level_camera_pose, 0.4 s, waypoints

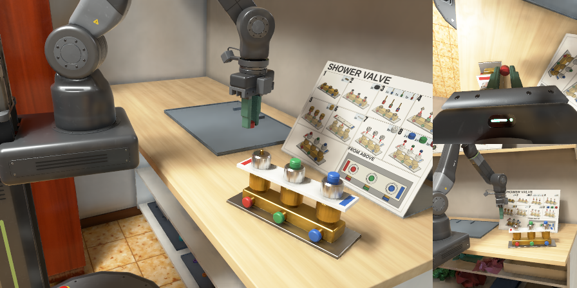R 89 297 862, 1 100 0, 69 -1 73, 21. Base. Camera 1258, 1 38 92, 100 -2 0
R522574466501600500569499573021 B500500500

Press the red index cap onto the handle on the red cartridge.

R526569443501600500569500572010
